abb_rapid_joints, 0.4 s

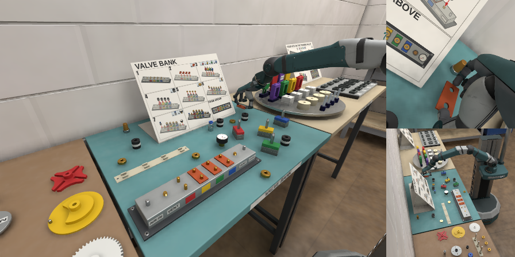R joints 89 50 57 36 5, 95 -749 24, 5 0 -100, -5 -100 0, 29, tips 16 17 107, 16 78 108, 6 44 66. Torso joints 472. Base. Camera 746 -176 360, -47 -74 -47, -84 54 -2
MoveAbsJ [88.7,49.9,56.5,36.4,5.0], vmax, fine, tool0;
g_MoveTo 29.2;
Set_thumb [16.3,16.7,107.3];
Set_index [16.3,77.8,107.8];
Set_middle [6.0,43.9,66.0];
Set_torso [472.0];
Set_base [0.0,0.0,0.0];

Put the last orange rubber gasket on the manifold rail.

MoveAbsJ [88.9,35.2,72.1,35.5,4.9], vmax, fine, tool0;
g_MoveTo 14.2;
Set_thumb [15.8,18.9,107.2];
Set_index [16.9,74.0,106.8];
Set_middle [6.0,43.9,65.9];
